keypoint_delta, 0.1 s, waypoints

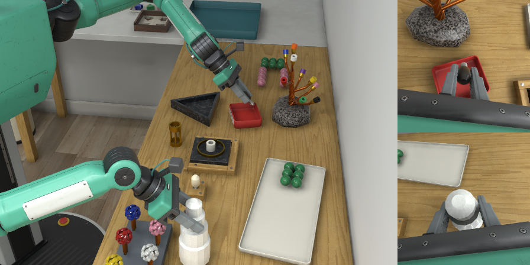R -15 787 780, 71 71 2, 4 0 -100, 48. L 142 839 1366, 64 73 -23, -34 -1 -94, 20. Camera 924, -1 58 81, 100 1 0

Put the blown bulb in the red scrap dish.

R499497500501500490500500511 L500511499502501510496501493
